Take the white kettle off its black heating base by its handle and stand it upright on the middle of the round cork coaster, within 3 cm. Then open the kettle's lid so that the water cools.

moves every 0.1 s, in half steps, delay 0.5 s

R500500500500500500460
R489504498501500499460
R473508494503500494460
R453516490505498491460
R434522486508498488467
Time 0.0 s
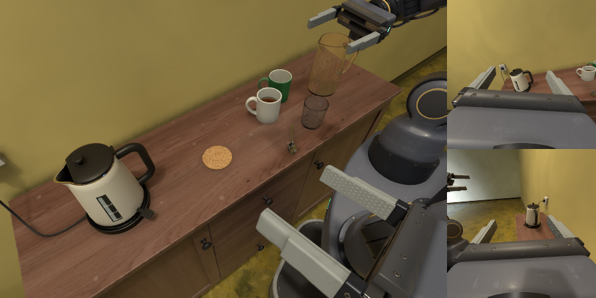C550 R553573388413507451451496587110e658530376 L516557284430507571567539563110e621541285

R416530483509498484500 L497500500
R404532481509498481500
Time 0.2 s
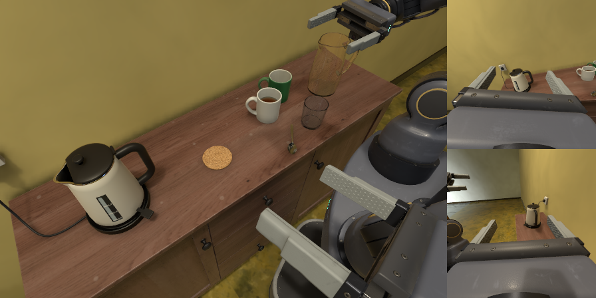C550 R553573388413507451451496587109e658530376 L516557284430507571567539563110e621541285

R400534479510498483500
R400536479512500481500
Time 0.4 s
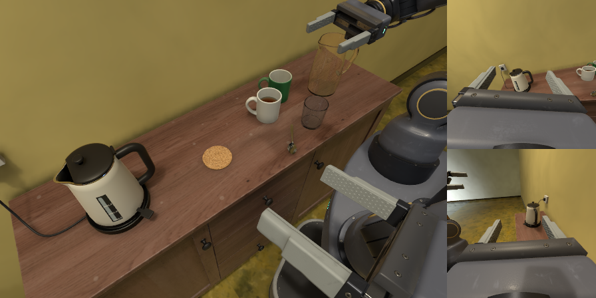C550 R549574387413510451451496587080e657530378 L516557284430507571567539563110e622541285

R399536481512500481500
R397534479512498481500
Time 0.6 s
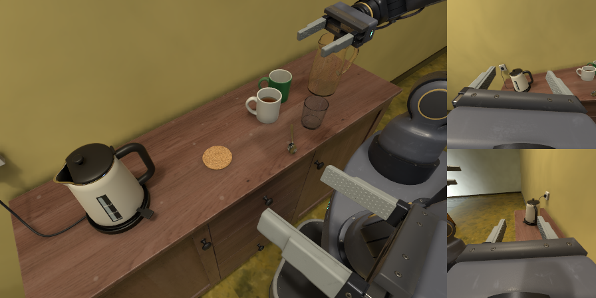C550 R542577386414515451449496586060e653528383 L516557284430507571567539563110e622541285

R398534478512498481500
R400534479512498481500
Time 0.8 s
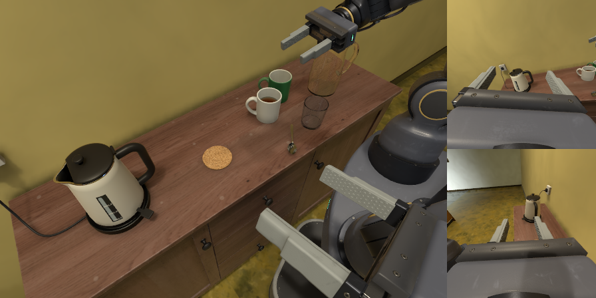C550 R529582383417525450448497585055e641527393 L516557284430507571567539563110e621541285

R399534481512498481500
R399534481512500481500
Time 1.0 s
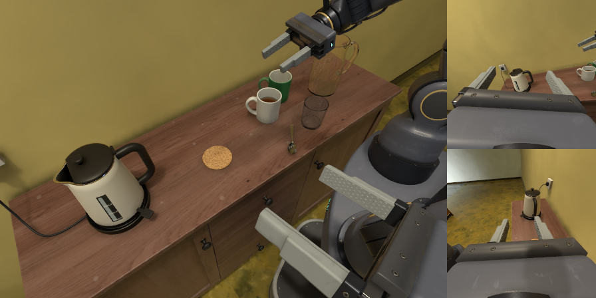C550 R521585381418531451448497585055e637526396 L516557284430507571567539563110e621541285

R397534479512500481500
R400534479512498481500
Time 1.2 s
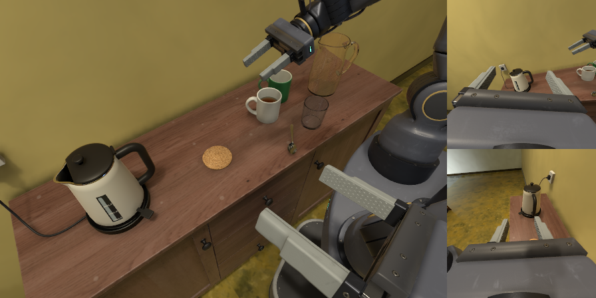C550 R510588379421538451446497584055e626527401 L516557284430507571567539563110e621541285

R403534482512498481500
R403534482512500481500
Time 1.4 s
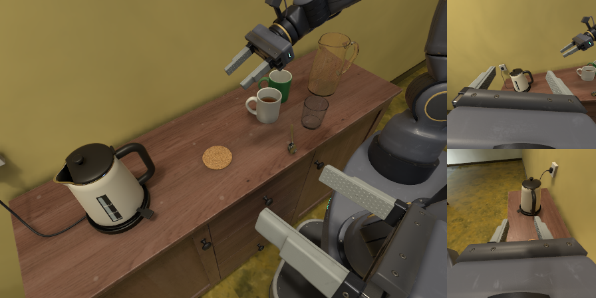C550 R499592377425546452445497584055e615528404 L516557284430507571567539563110e621541285

R403536479510500483500
R405538476509498484500
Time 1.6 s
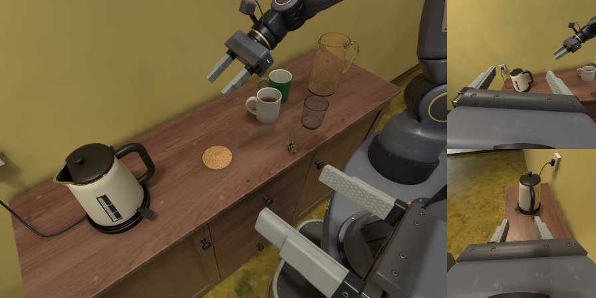C550 R488596375429553454445498583055e603529404 L516557284430507571567539563110e621541285

R417542476509498487500
R428544475507500490500
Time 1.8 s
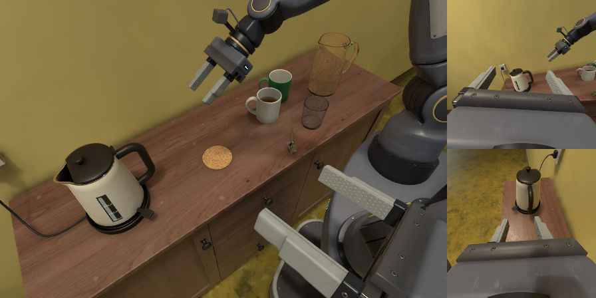C550 R478599373433560456444498582055e591532400 L516557284430507571567539563110e621541285

R448538480504500496500
R467530486501500499500
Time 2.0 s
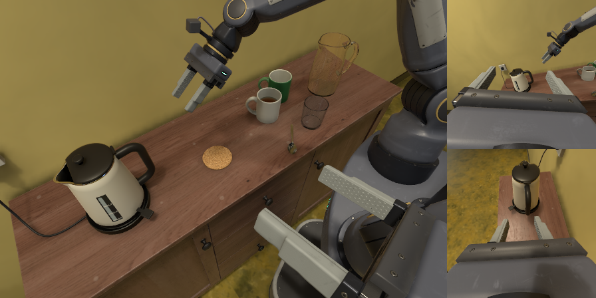C550 R467603371438566458443499582055e580535395 L516557284430507571567539563110e621541285

R484516491
R496506496
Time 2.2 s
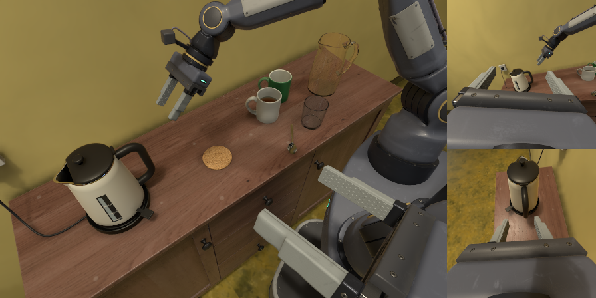C550 R457608368443571459442500582055e568541389 L516557284430507571567539563110e621541285

hold
hold
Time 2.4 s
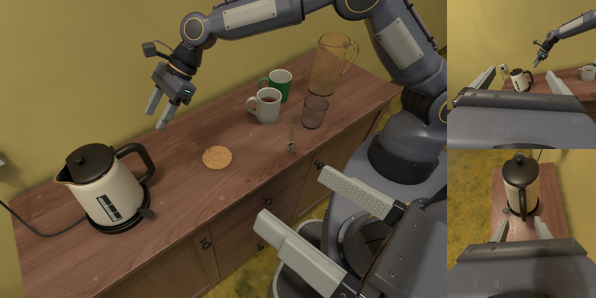C550 R450612366445574461442500582055e560548385 L516557284430507571567539563110e621541285

hold
hold
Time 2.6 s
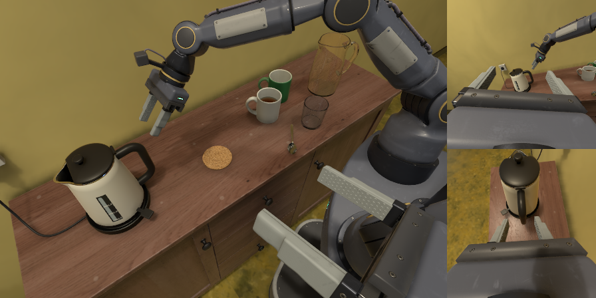C550 R447616364446575461442500582055e555554383 L516557284430507571567539563110e621541285

hold
R504496501
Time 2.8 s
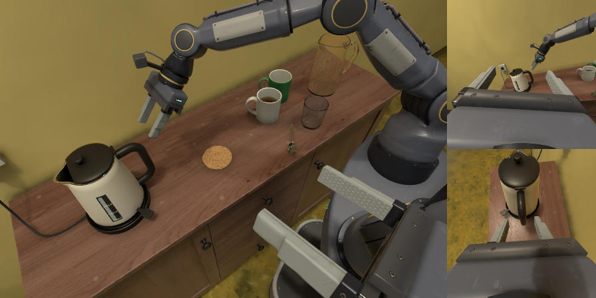C550 R446616364446574461442500582055e555554382 L516557284430507571567539563110e621541285

hold
R504496501
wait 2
R494508495
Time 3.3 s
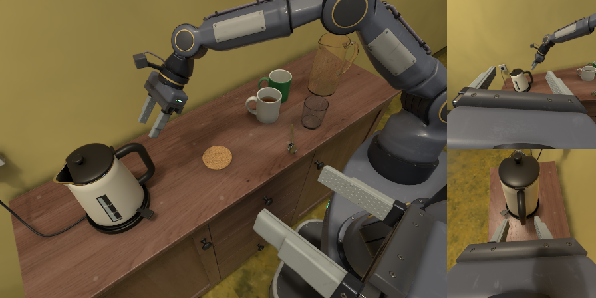C550 R446616364445574461442500582055e555554382 L516557284430507571567539563110e621541285

R484520488
R474536481
R465544476
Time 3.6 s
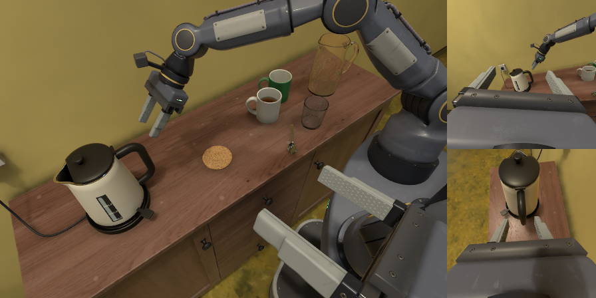C550 R447616364445574461442500582055e555553383 L516557284430507571567539563110e621541285

R462550474
R465546476
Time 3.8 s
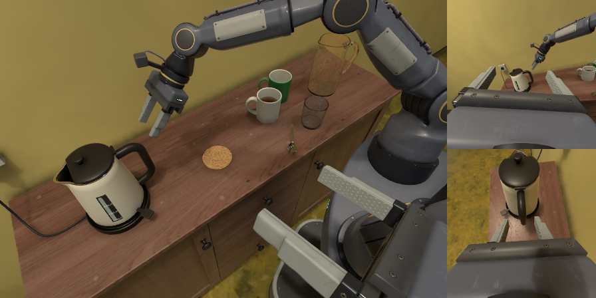C550 R447616364445574461442500582055e555553383 L516557284430507571567539563110e621541285

R471540479
R475534483
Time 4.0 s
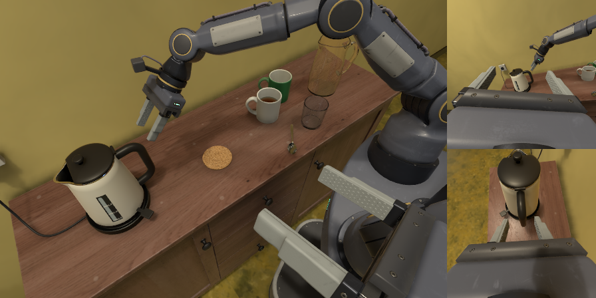C550 R444619363446574461442500582055e553555382 L516557284430507571567539563110e621541285

R478532483
R478530483
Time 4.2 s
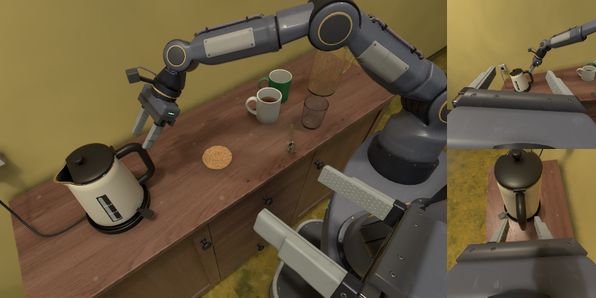C550 R440624360446574461442500582055e549561380 L516557284430507571567539563110e621541285

R481526485
R485520489
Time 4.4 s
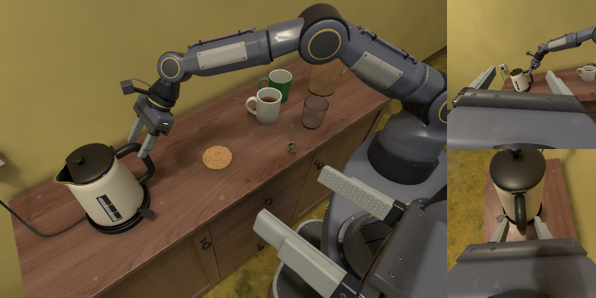C550 R436629358446574461442500582055e546567378 L516557284430507571567539563110e621541285

R494510495
hold
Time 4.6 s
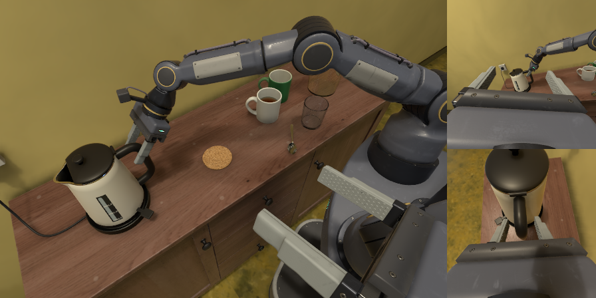C550 R434632356446574461442500582055e543572377 L516557284430507571567539563110e621541285

R501496501
R501498501500500500460
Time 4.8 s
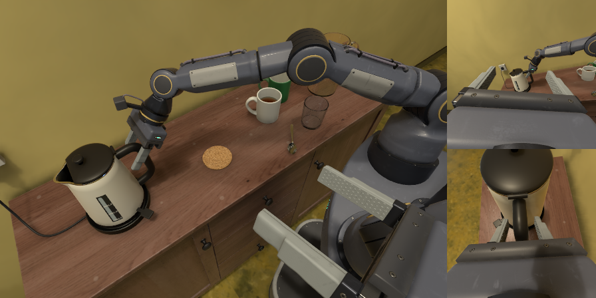C550 R431636354446574461442500581055e541577376 L516557284430507571567539563110e621541285

R501498501500500500460
R503498500500500500460
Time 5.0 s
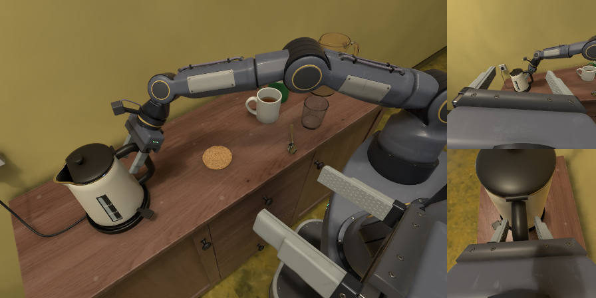C550 R429638353446574461442500582055e539582375 L516557284430507571567539563110e621541285

hold
R503498500500500500460
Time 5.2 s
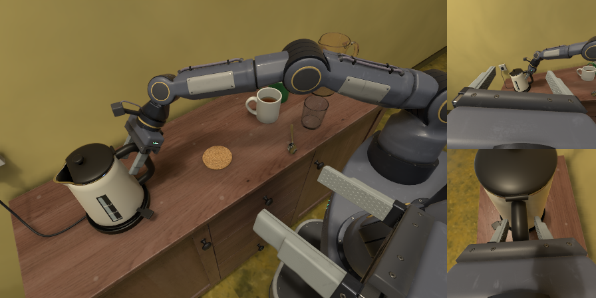C550 R429638353445574461442500582055e539583375 L516557284430507571567539563110e621541285

R503498500500500500469
hold
